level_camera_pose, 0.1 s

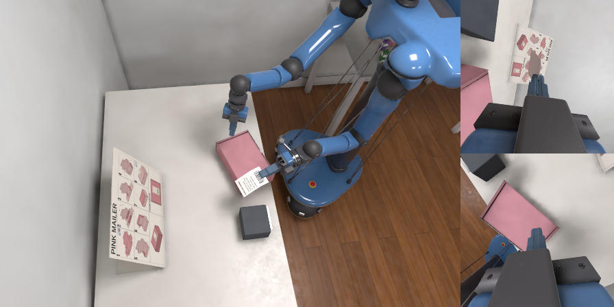R 73 1182 783, -7 94 -33, -98 0 22, 0. L 191 1173 585, -88 14 -45, -12 -99 -7, 0. Base. Camera 2180, 5 87 50, 100 -5 0
R518795446493594467402500522000 L548793396412514455488401493000 B500500500

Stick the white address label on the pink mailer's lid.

R518800446493594467402500522000 L548798396412514455488401493000
